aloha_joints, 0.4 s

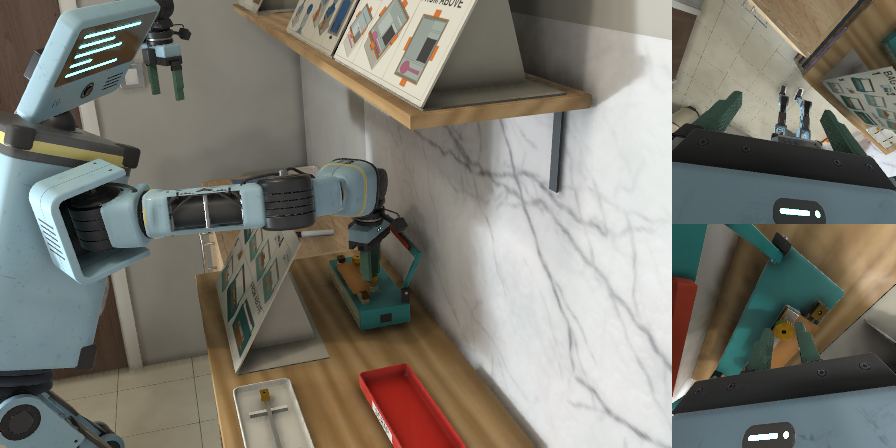R joints 120 50 -110 75 -82 77 -85, 579 -392 101, 0 0 -100, -95 -33 -1, 31. L joints 148 34 -85 86 -60 115 -120, 451 192 456, 0 0 -100, 0 -100 0, 110. Torso joints 437. Base. Camera -401 -1426 799, 60 70 -38, 74 -67 -5
[2.585, 0.600, -1.485, 1.508, -1.055, 2.005, -2.095, 1.00, 2.102, 0.867, -1.919, 1.313, -1.423, 1.344, -1.488, 0.29, 0.437, 0.000, 0.000, 0.000]

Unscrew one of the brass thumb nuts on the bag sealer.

[2.583, 0.601, -1.486, 1.509, -1.056, 2.004, -2.095, 1.00, 2.118, 0.857, -1.951, 1.303, -1.400, 1.337, -0.534, 0.29, 0.437, 0.000, 0.000, 0.000]
